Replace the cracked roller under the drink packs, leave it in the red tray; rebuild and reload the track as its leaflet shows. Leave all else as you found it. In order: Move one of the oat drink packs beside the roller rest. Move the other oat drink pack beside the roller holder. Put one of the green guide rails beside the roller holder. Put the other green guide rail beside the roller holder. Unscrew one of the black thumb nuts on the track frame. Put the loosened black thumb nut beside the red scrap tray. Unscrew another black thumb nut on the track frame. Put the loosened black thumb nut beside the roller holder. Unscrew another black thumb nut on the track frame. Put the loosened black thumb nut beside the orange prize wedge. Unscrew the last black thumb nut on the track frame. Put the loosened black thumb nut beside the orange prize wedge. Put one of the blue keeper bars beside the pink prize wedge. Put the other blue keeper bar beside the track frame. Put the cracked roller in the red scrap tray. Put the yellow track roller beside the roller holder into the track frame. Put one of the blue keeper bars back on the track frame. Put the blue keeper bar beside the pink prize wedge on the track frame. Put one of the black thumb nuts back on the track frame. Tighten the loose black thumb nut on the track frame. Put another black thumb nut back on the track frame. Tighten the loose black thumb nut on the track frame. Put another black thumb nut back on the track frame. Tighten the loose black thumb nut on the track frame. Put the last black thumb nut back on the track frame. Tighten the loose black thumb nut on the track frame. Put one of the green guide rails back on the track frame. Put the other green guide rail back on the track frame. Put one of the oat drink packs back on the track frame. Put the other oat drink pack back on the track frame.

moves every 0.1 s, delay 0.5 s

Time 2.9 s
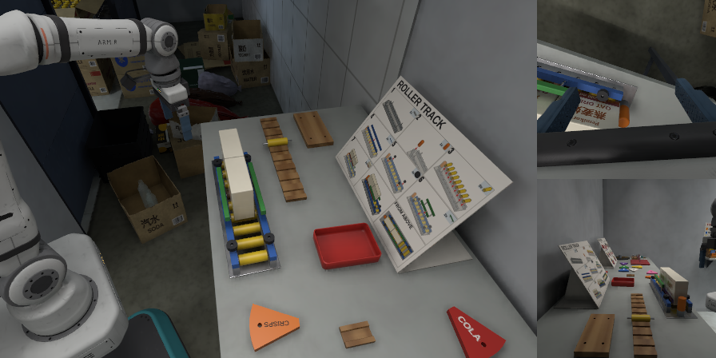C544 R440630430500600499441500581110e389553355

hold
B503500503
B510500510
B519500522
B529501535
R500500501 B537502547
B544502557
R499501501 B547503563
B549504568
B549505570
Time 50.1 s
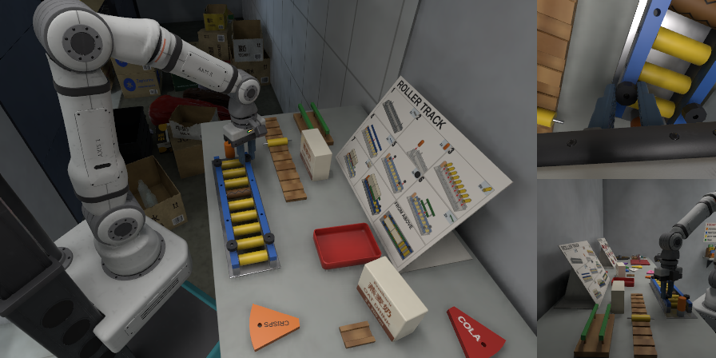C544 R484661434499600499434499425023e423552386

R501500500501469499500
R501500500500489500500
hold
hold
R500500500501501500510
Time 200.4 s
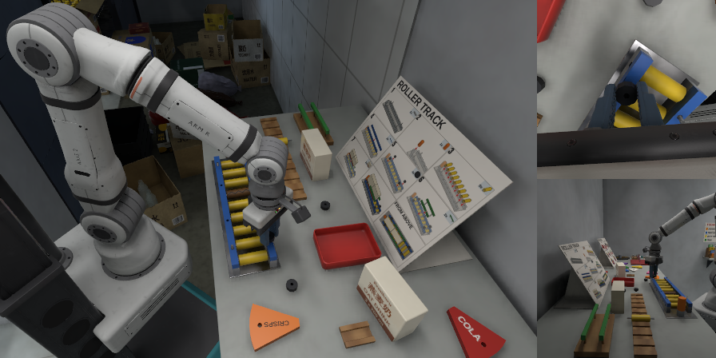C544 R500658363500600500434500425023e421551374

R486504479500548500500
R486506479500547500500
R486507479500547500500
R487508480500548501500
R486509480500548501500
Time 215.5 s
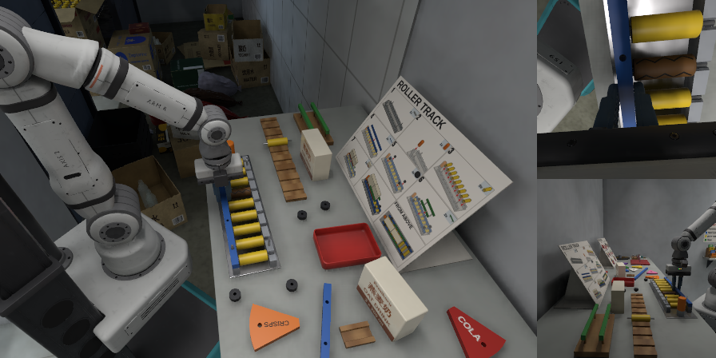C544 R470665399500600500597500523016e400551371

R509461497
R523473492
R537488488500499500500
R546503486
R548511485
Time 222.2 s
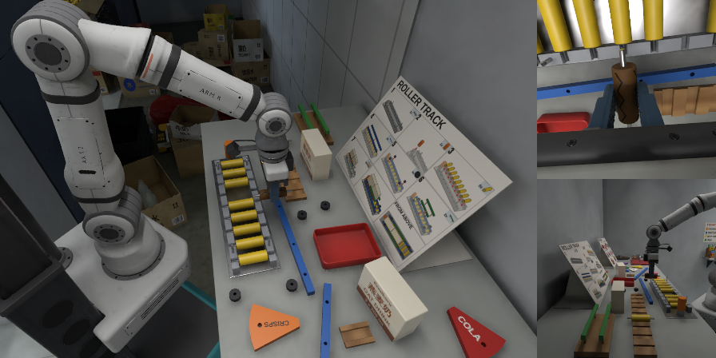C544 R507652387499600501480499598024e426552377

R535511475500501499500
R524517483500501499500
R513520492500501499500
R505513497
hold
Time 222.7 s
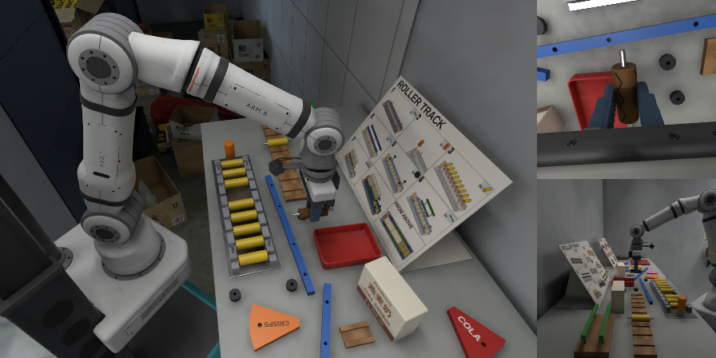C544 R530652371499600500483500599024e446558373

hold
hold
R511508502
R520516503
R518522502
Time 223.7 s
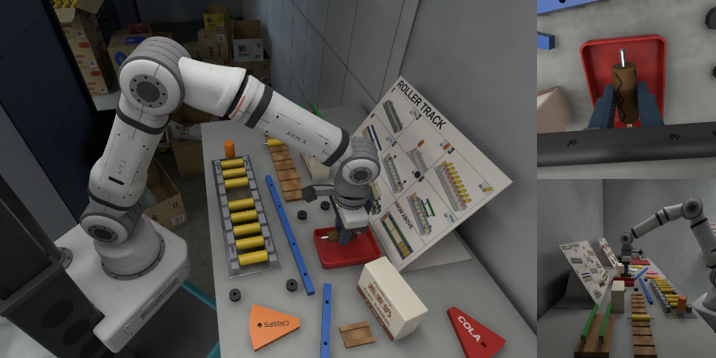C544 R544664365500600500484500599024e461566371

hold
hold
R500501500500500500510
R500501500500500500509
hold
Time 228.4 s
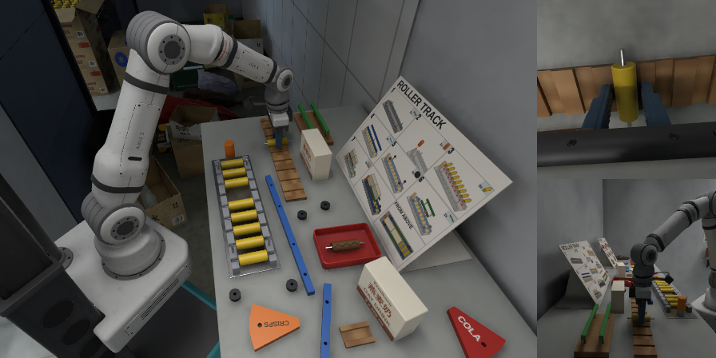C544 R506671466500600500480500598033e447566411

hold
R500497500
R500484500
R499470497
R497467485
R494472471
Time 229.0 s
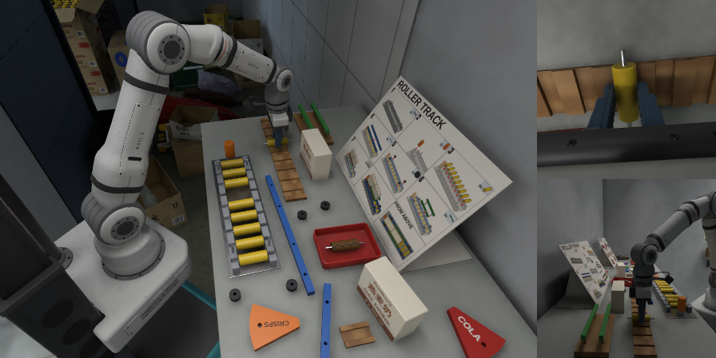C544 R506671466500600500480500598024e447566411

R489480459499499500500
R483487452
R480492450
R478495449498499500500
R476497450
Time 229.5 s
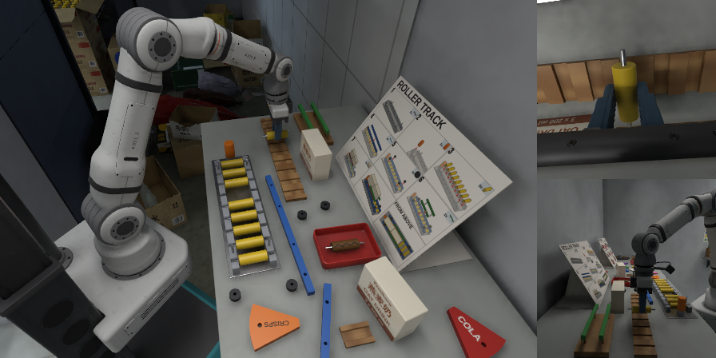C544 R506660462500600500480500598024e441560403

R475499451
R474501451
R473503452498499500500
R474507457
R477512464
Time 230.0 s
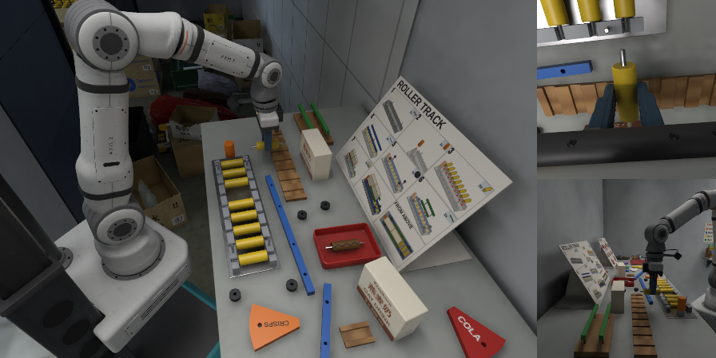C544 R496654436501600499479501598024e426553386

R485516476
R492518488
R498512496499500500500
R500504499
hold
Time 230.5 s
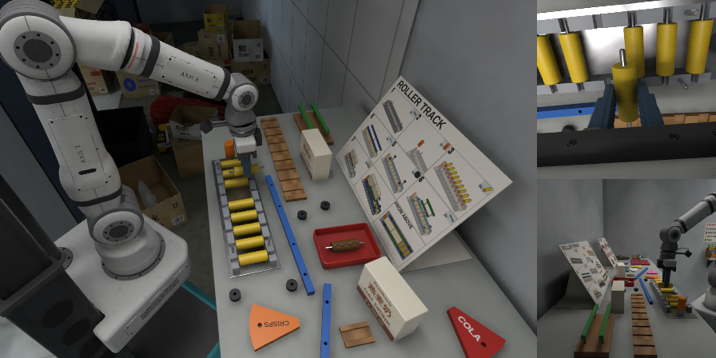C544 R482656411501600498478502597024e409551375

hold
hold
R500500500501500500500
R500501500502500501500
R499502500502500501500
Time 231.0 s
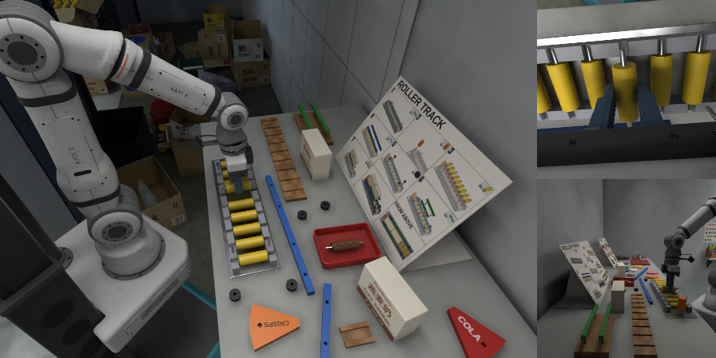C544 R479662406501600497477503597024e409551375

R500503501502500500500
R500503500
R500504500
R500505500
R500505500
R500505500
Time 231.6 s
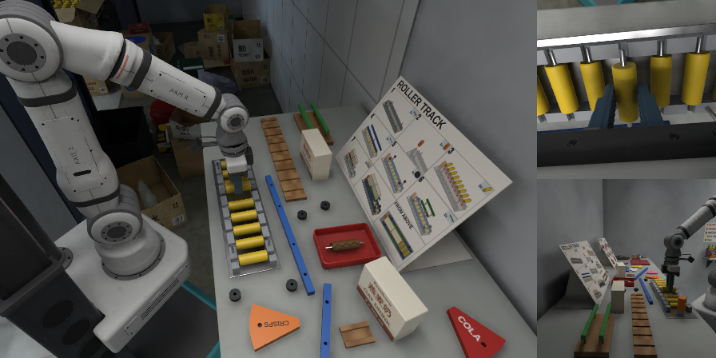C544 R479663406500600499477501597024e409551375

R500505500
R500505500
R500504500
R500504500
R500505500
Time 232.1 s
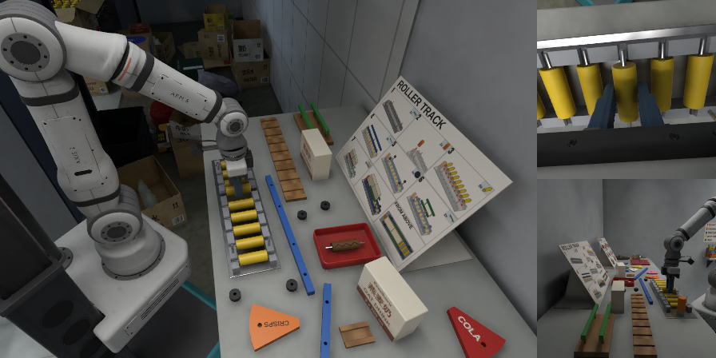C544 R479665406500600500478500597024e411551376

R500505500
R500504500
R500500500
hold
hold
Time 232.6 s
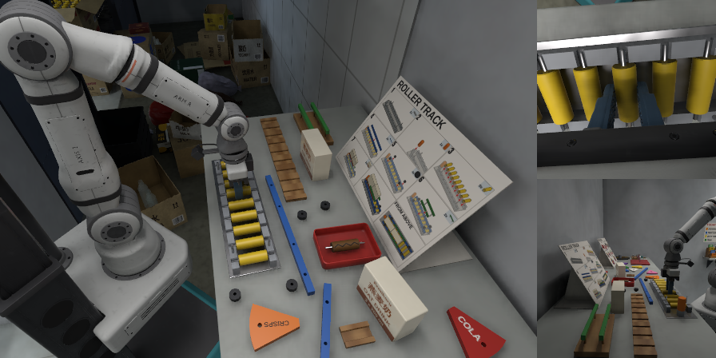C544 R479668406500600500477500597024e413551376

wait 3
R500500500500500500510
R500500500500500500509
hold
hold
R500496500
R500484500500502500500
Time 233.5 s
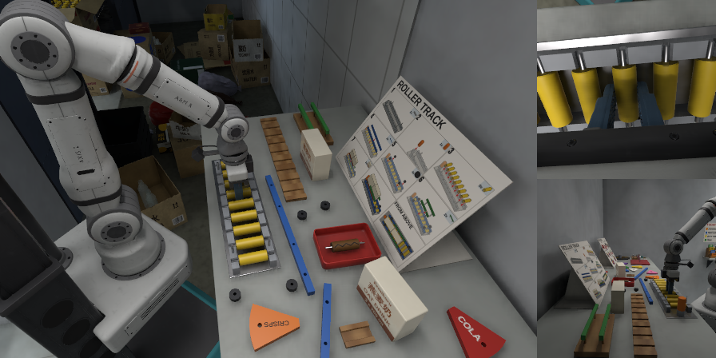C544 R479669406500600500477500597024e413551377

R502473499500508500500
R510471493500521500500
R521475487500534501500
R531483481500542501500
R537490476500546500500
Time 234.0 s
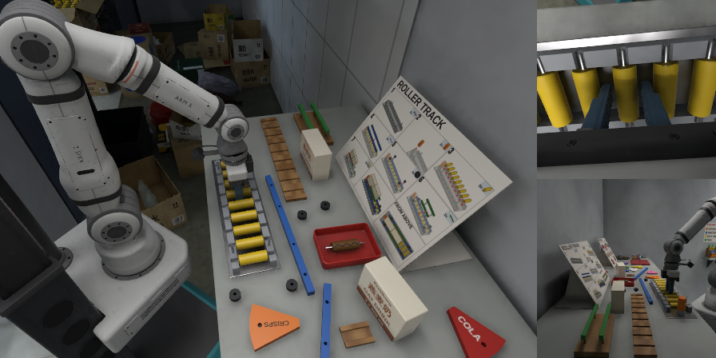C544 R479667406500600500478500598033e411551376

R539496474500547500500
R538501475500546500500
R537508477499544500500
R532513479499541500500
R521519486500533499500
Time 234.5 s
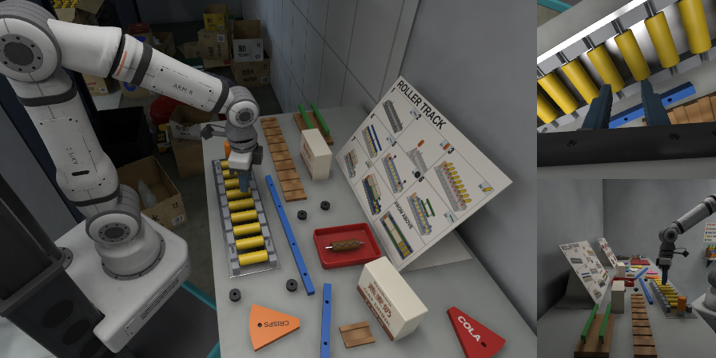C544 R489655400500600500533500595033e413551376

R510521494500523499500
R503513498499512499500
hold
R500500500500500500500
hold
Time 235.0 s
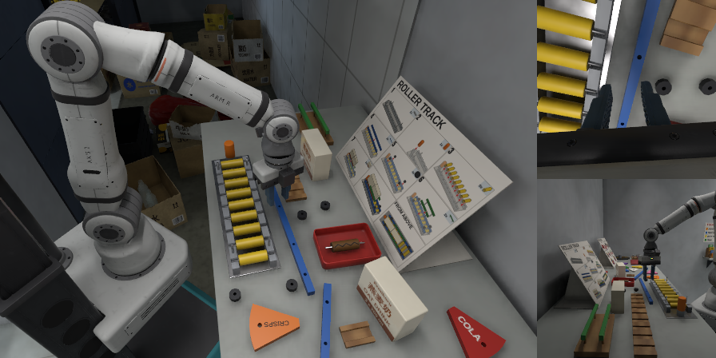C544 R508658387499600500591501540033e429553377

hold
R499512500
R499524500
R500526501
R500519500
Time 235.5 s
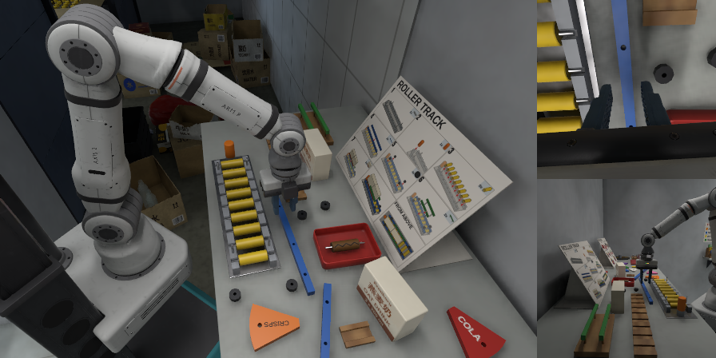C544 R510663387500600500597500526033e432553378

R499510500
R500503500
hold
hold
R500500500500500500468
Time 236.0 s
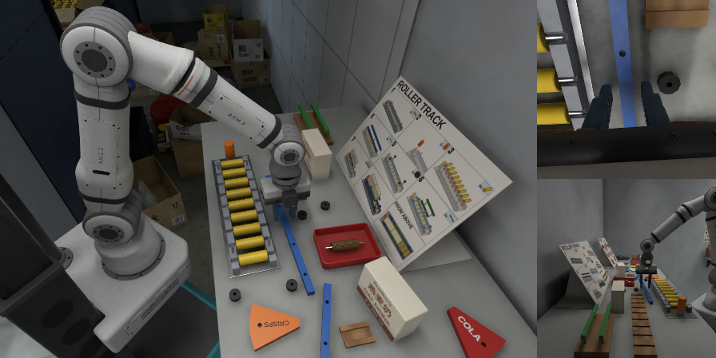C544 R509672387499600500597501526033e438555378

hold
hold
hold
hold
hold
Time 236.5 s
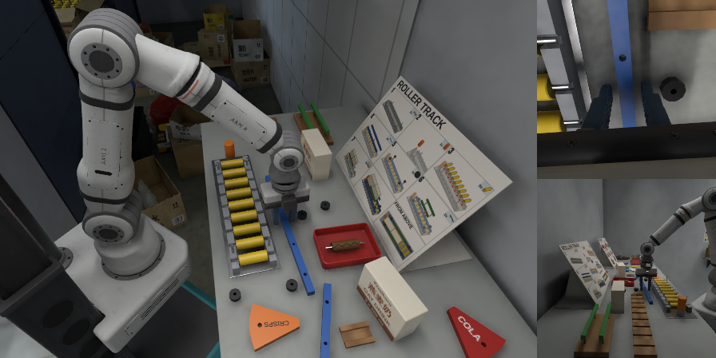C544 R509673387500600500597500526031e438555378

R500491500
R500476500
R496465501
R488461503500501500500
R477463507
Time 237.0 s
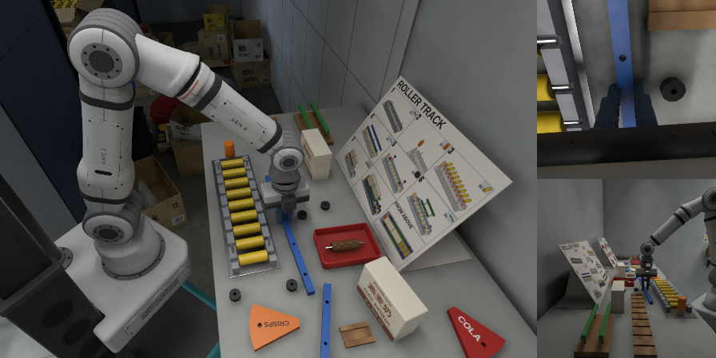C544 R509673387500600500597500526015e438555378

R465469511500501501500
R457475513
R454480514500500502500
R452484515500501502500
R452489515500501502500
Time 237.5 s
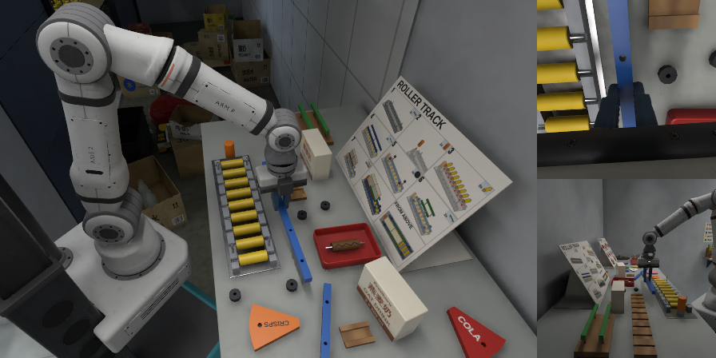C544 R504656388500600500597500525015e424552377

R457499513
R467512510500501502500
R479520507
R490522504
R496517501
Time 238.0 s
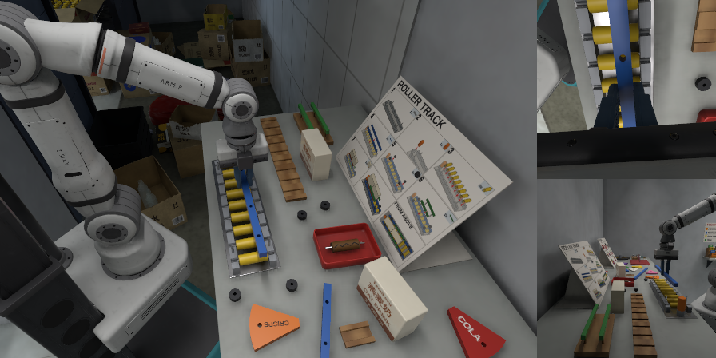C544 R480646396498600499597502523015e398552372

R499508500
hold
hold
R501500500
R501501500500500499500
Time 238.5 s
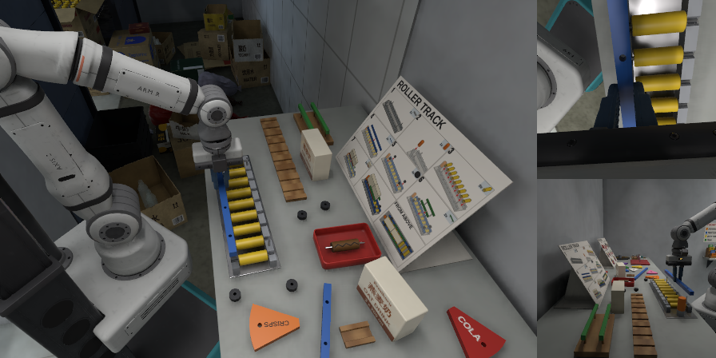C544 R469655399496600499597504523015e395552369

R501502500500500498500
R501502501500500497500
R501502501
R500504500
R500505500
R500505500
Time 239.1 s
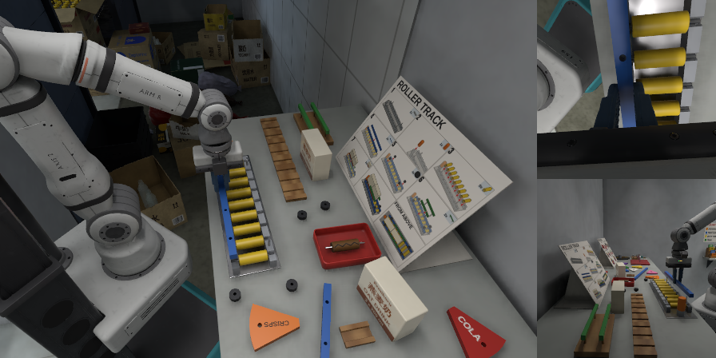C544 R469656399497600500597503523015e395552369

R500505500
R500505500
R500506500
R500506500
R500505500
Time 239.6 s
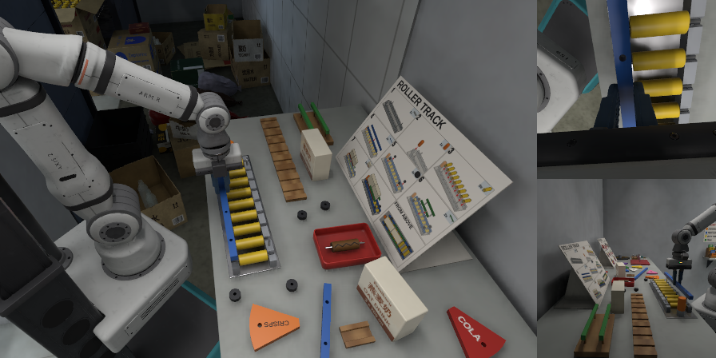C544 R470658399500600500597500523015e395552369

R500505500
R500505500
R500505500
R500505500
R500505500
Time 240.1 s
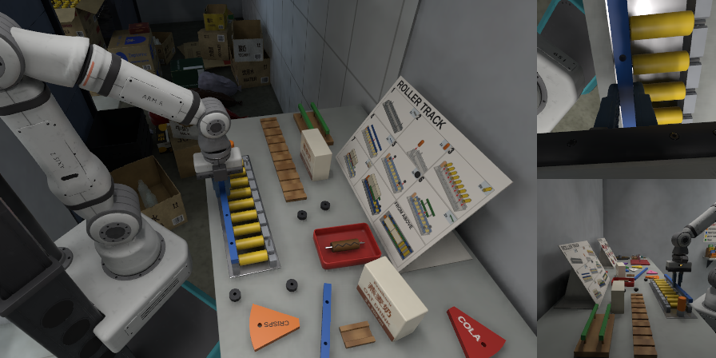C544 R470661399500600500597500523015e397552370

R500505500
R500505500
R500504500
R500500500
hold
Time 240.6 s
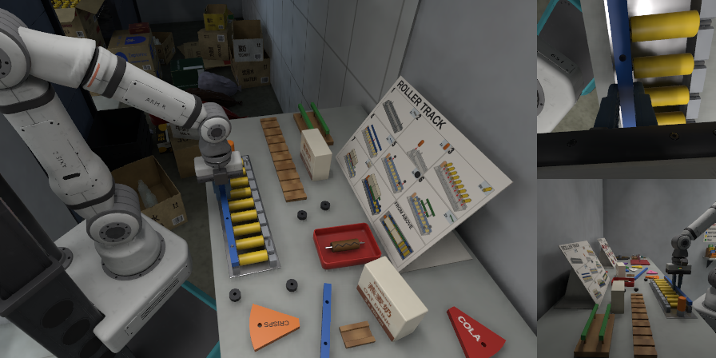C544 R470664399500600500597500523015e400551371

hold
hold
hold
hold
R500500500500500500517
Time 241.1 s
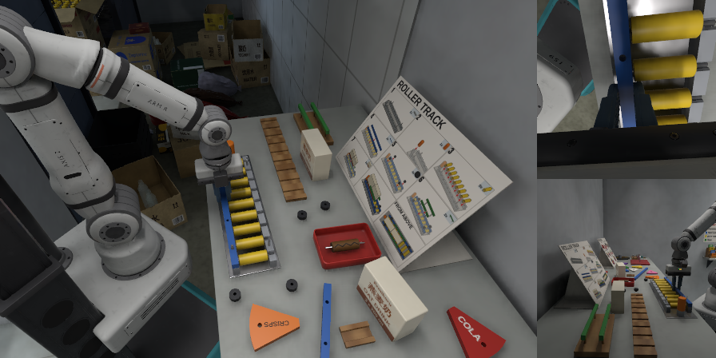C544 R470665399500600500597500523015e400551371

hold
hold
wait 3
R500498500
R500488499
R501478497
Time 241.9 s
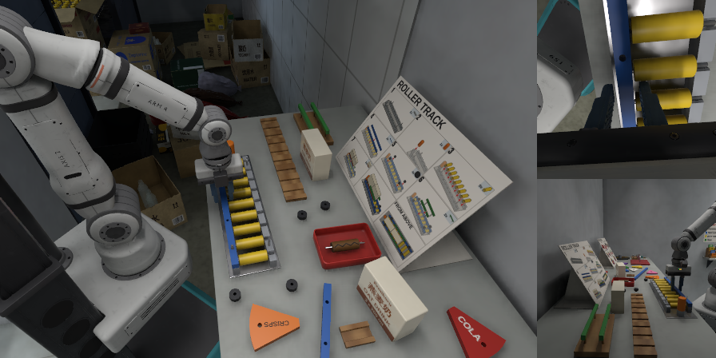C544 R470665399500600500597500523032e400551371

R507476486500502500500
R515480473500504500500
R521486463500504500500
R524491457500504500500
R526495453500505500500
R526497452499505500500
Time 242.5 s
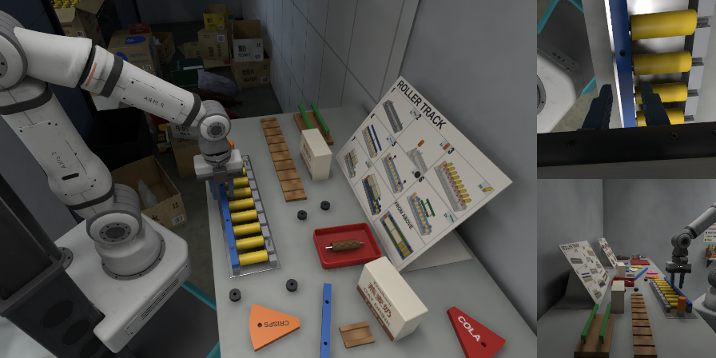C544 R470659398500600500597500522032e395552370

R526499452499505500500
R526500452499505500500
R526500452499505499500
R526500453499505499500
R526501453499505500500
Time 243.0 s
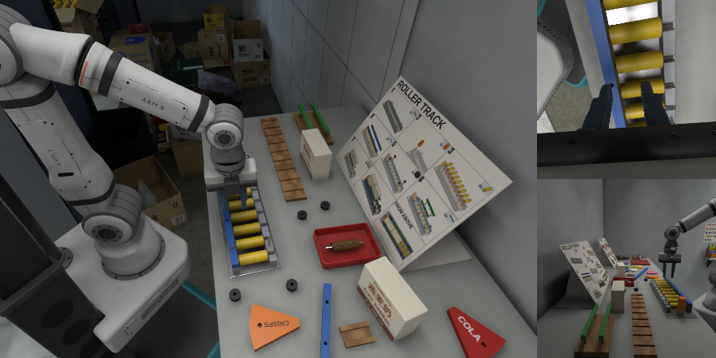C544 R482653376500600501599500514032e401551375

R526502452499505500500
R526502452499505500500
R526502453499505500500
R526503453499505500500
R526504453499505500500
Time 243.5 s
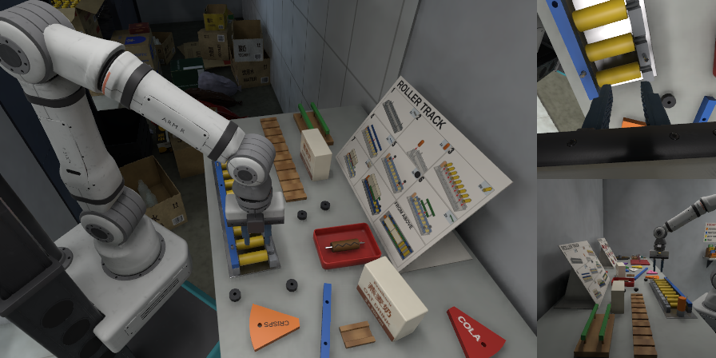C544 R497653351500600501600500504032e419551372

R526505453499505500500
R526506453499505499500
R524508455499505499500
R522511459499504500500
R517517470499503500500
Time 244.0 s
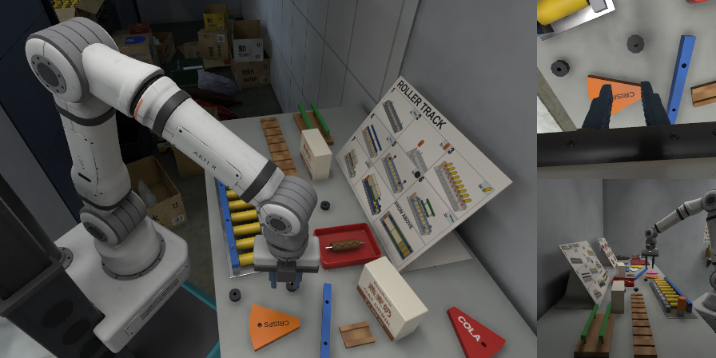C544 R511653326500600501600500495032e437556361

R511520482500503500500
R505513492
R502505497
R500500500499500499500
hold
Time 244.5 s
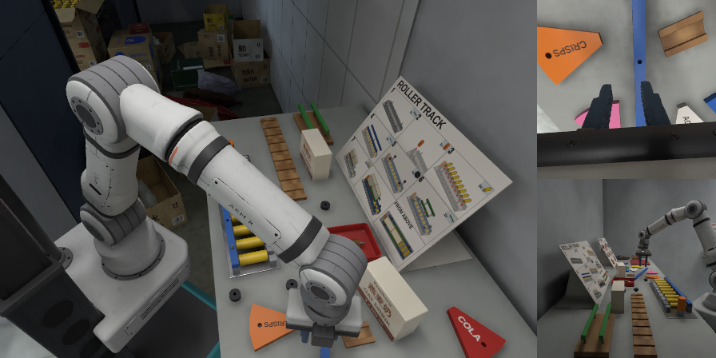C544 R524658302500600501599500486032e452565348

hold
R500512500
R499523500
R499525499
R500520500
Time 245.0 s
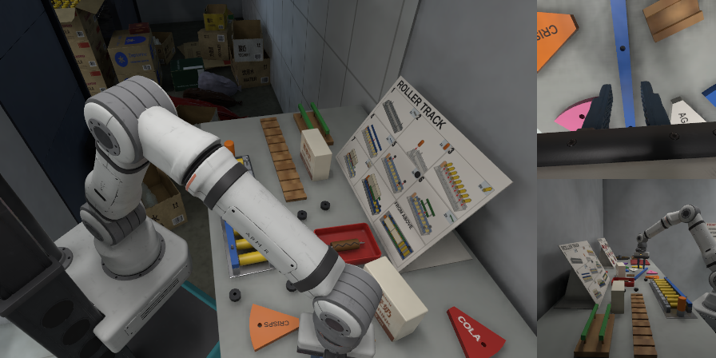C544 R526663299500600500599500484032e454566346

R500511500
hold
hold
hold
R500500500500500500468
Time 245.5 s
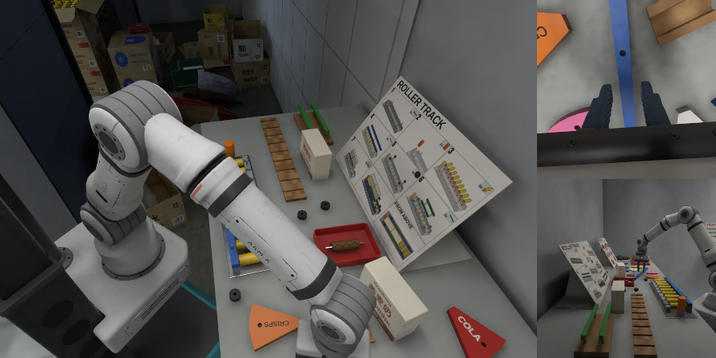C544 R525671299500600500599500484032e457569344

hold
hold
hold
hold
hold
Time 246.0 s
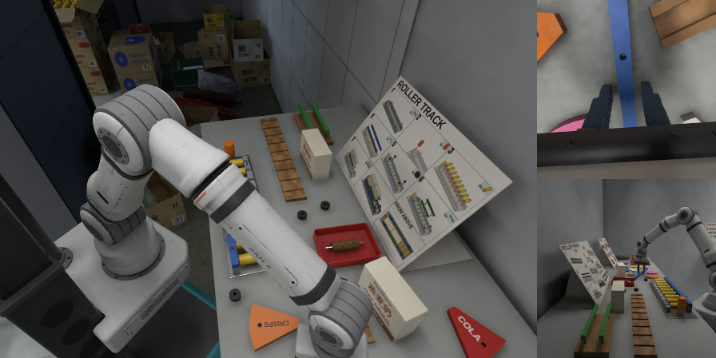C544 R525673299500600500599500484032e457569344

R500497500
R500485500
R500471501
R498467507500499500500
R495471516500497501500
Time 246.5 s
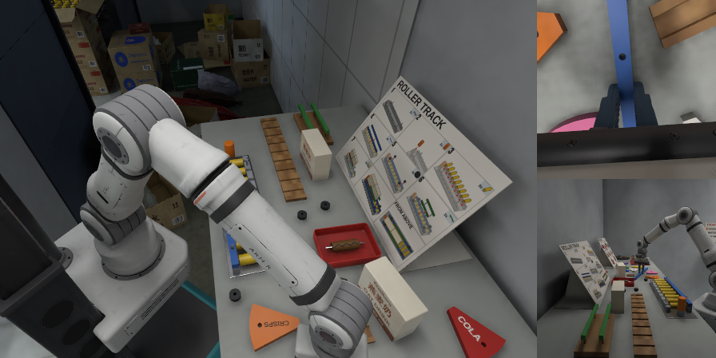C544 R525673299500600500599500484015e457569344

R490477531500496501500
R486482544500495501500
R483486550500495501500
R483489551500495501500
R483491552500495500500
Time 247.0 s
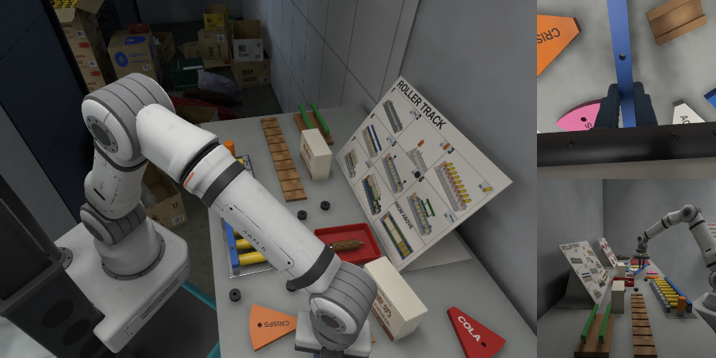C544 R524660302500600500599500486015e452565348

R483492553501495500500
R483493552501495501500
R484493552500495501500
R484494552500495501500
R483494552501494501500
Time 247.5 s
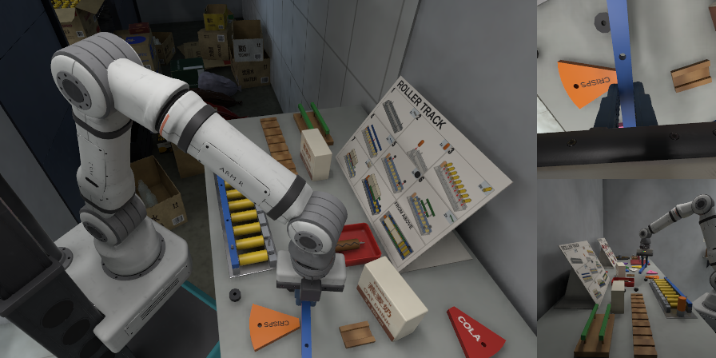C544 R516653328499600499600501495015e438556363

R483495552501494501500
R483495553501495500500
R483496553501495500500
R483497553501495501500
R483499553501495501500
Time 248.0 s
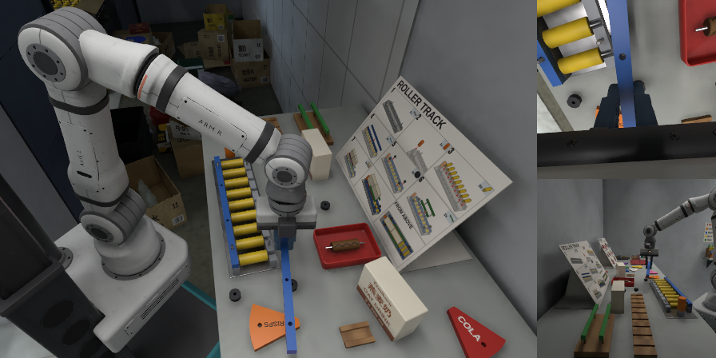C544 R506650356498600499600502505015e424552372

R484501552501495501500
R485505548501495501500
R487509542501495501500
R491514528
R496516515501498500500
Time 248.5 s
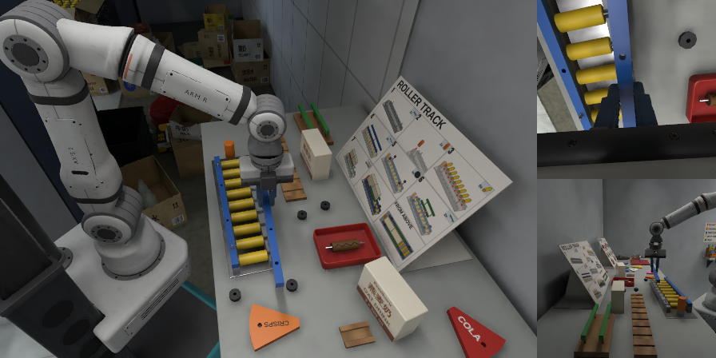C544 R497648385498600499599502515015e413551376

R499511506
R500504502
hold
hold
R500500500
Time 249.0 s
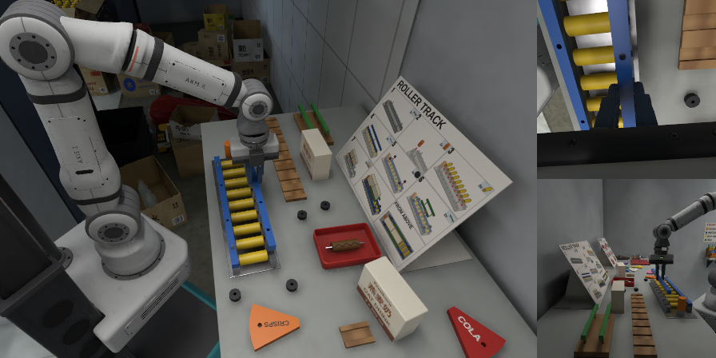C544 R490654403497600499597503522015e415551377

R500501500500500499500
R501502500500500498500
R501502500500500497500
R501502500
R500503500
R500505500
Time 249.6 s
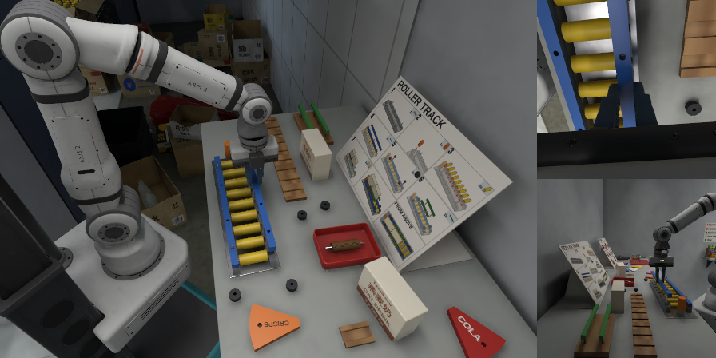C544 R490655403497600500597503522015e415551377

R500505500
R500505500
R500505500
R500504500
R500504500
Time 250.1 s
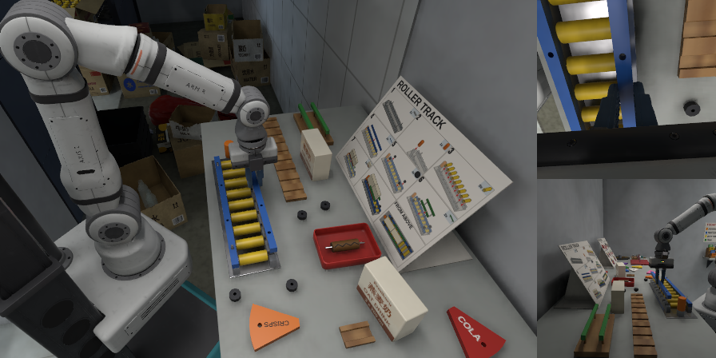C544 R491657403500600500597500522015e415551377

R500505500
R500505500
R500504500
R500504500
R500505500
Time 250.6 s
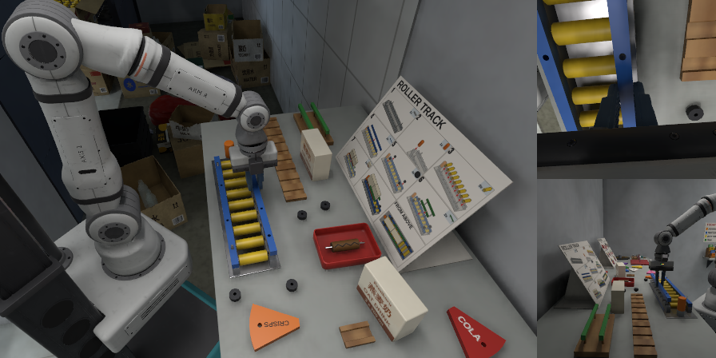C544 R491660403500600500597500522015e416551378

R500505500
R500504500
R500504500
R500505500
R500505500
